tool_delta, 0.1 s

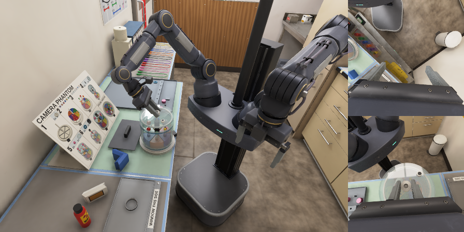R -55 563 711, 64 76 -7, -12 0 -99, 27. L 262 451 398, 0 100 0, 64 0 -77, 110. Base. Camera 758, 2 63 77, 100 -4 0

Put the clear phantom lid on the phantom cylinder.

R490500511500500500473 L500500500
